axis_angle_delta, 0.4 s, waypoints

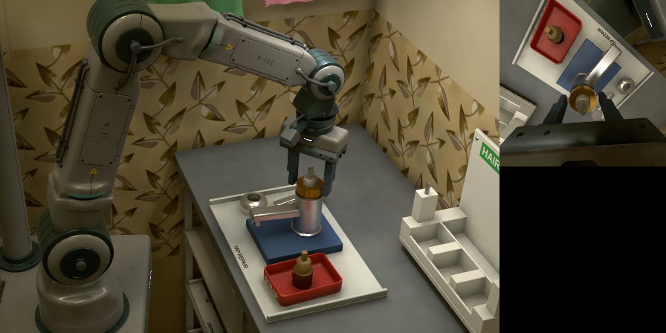R 470 143 975, 0 0 -100, -85 53 0, 58. Camera 268 -1086 1853, 6 82 -56, 100 -5 3

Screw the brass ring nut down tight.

position: 0.0 -0.1 -0.1; rotation: 0.00 0.01 1.00 22.2
